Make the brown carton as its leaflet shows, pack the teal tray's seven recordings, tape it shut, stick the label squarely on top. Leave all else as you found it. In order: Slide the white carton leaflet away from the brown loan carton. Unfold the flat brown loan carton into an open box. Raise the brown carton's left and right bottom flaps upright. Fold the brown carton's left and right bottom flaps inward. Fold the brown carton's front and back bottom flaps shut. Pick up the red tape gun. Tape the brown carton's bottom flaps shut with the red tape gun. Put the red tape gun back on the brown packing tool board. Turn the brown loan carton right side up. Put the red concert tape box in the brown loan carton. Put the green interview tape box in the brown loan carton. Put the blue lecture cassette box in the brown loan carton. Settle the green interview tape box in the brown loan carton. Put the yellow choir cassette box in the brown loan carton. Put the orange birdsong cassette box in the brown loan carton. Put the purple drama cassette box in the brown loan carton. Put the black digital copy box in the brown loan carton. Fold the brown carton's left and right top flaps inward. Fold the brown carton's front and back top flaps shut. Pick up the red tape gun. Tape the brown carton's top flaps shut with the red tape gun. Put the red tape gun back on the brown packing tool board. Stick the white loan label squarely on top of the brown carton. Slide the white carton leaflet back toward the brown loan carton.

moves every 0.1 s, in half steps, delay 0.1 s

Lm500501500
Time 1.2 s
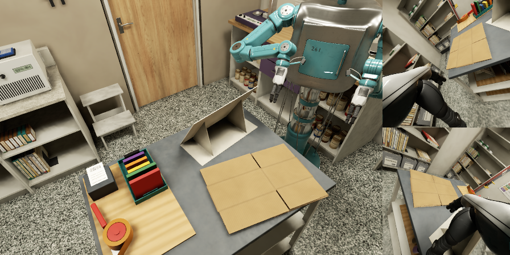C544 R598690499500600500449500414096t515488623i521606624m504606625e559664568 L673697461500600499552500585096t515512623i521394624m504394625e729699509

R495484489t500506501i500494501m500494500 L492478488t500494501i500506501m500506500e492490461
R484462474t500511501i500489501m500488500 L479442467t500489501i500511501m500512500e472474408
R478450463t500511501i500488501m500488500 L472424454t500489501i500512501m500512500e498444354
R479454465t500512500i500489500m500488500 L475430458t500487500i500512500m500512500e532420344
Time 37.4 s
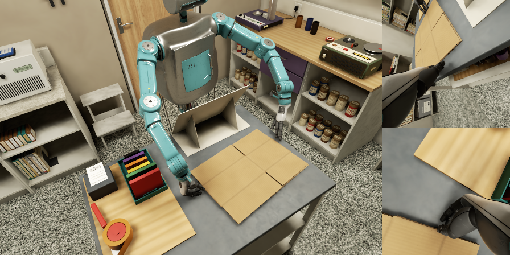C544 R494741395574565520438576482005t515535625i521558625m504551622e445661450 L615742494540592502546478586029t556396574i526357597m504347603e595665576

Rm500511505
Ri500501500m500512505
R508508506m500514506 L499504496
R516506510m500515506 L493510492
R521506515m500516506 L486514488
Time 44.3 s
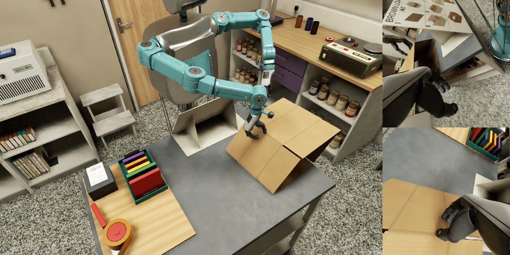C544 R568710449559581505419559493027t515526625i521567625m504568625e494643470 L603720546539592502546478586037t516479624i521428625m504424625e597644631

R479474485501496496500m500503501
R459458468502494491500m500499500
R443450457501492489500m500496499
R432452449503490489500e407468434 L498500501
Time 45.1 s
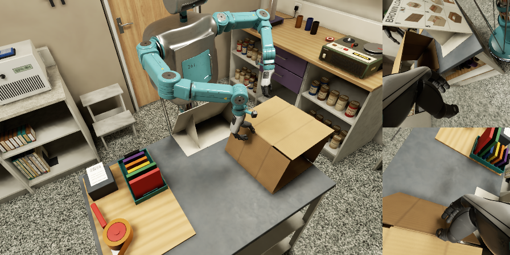C544 R550696436567573511428568487026t515527625i521567625m504568625e467635450 L603720547539592502546478586043t515482624i521424625m504423625e597644631

R425488445503490491500t500504499i500498500m500499500
R428502449502494493500t501511497i499493498m500497499e427500487
R426524447t500502500i500497500m500496500
R439528458t500500501i500498501
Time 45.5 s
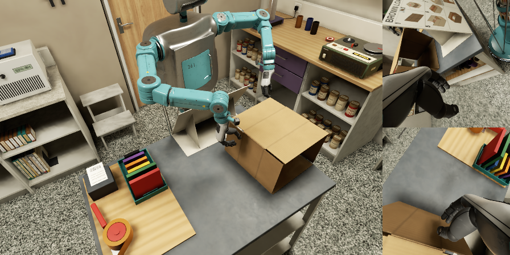C544 R534693425572567518435574484016t516534623i521563625m504566625e449635445 L603720547539592502546478586043t515482624i521424625m504423625e597644631

R468518478t499498502i500499501m500497501
Ri500497501m500496501
Rt501508498i500494498m500497499
Rt502520492i499486495m500493497
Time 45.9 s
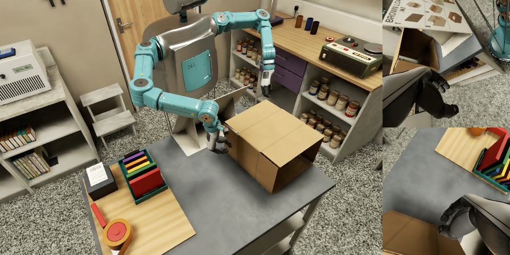C544 R526697419572567518435574484011t515534624i521560625m504561626e443637445 L603720547539592502546478586043t515482624i521424625m504423625e597644631

Rt500499500i501500500m500499500
Ri501504502
hold
hold
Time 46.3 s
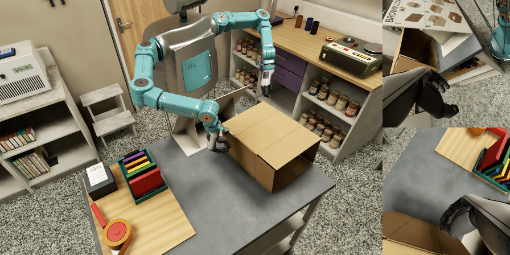C544 R526697419572567518435574484004t515539623i521557625m504558625e443637445 L603720547539592502546478586043t515482624i521424625m504423625e597644631

hold
hold
hold
hold
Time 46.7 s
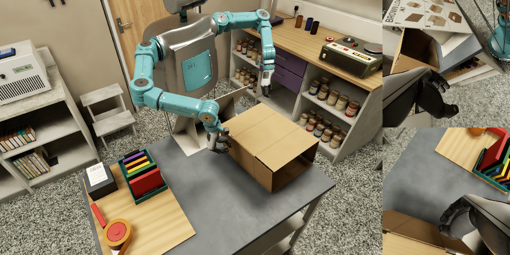C544 R526697419572567518435574484008t515535624i522558625m504558625e443637445 L603720547539592502546478586043t515482624i521424625m504423625e597644631

hold
hold
hold
hold
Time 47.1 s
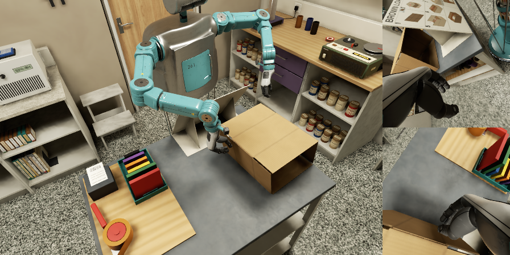C544 R526697419572567518435574484008t515535624i522558625m504558625e443637445 L603720547539592502546478586043t515482624i521424625m504423625e597644631

hold
hold
hold
R498504515496478495500t500496500i500505500m500504500 L498502492498506499500t500496500i500504500m500504500
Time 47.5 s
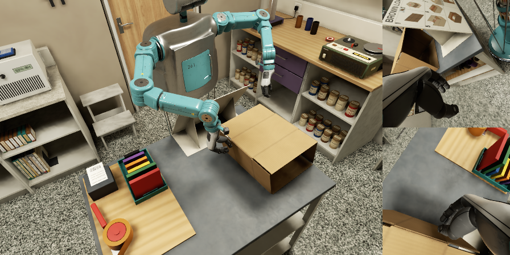C544 R526697419572567518435574484008t515535624i522558625m504558625e443637445 L603720547539592502546478586043t515482624i521424625m504423625e597644631

R499510532491454490500t500490500i500510500m500510500 L493502485498510499500t500495500i500505500m500505500
R498514540490444488500t500489500i500511500m500511500 L492502480496512499500t500495500
R498514540490444488500 L492502480496512499500i500501500m501500500
R500514540488444489500 L492504481496514499500t500494499i500504500m501502500
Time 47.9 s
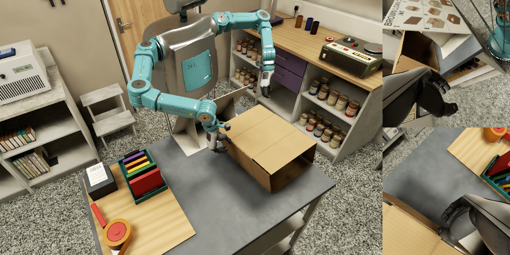C544 R526699425569565533445576465025t515527624i522567625m504567625e440638445 L602721544540592498551479583034t515478624i521429625m504428625e598645630

R500514540488444489500t500497500e484506501 L492504481496514499500t500499500i500501500m500501500
R495512539488444487500e484506501 L492504481496512499500t500496499i500503499m500502499
R492514536488444487500e480508502 L492502480493512498500t500502500i500499500m500501500
R491516534486446488500t499502500 L490502480493512498500
